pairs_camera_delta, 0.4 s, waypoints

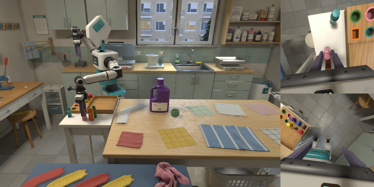R -642 -387 1773, 0 93 37, -49 -32 81, 128. L -433 151 1304, 0 93 37, 1 -37 93, 35. Base. Camera 681, 0 -93 -37

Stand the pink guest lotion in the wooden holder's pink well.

L: position x=+0 y=-11 z=-4 rotation rx=-0.1 ry=+0.0 rz=+0.0 grip=-4 | base forward=+0 left=+0 turn_left=+0.0
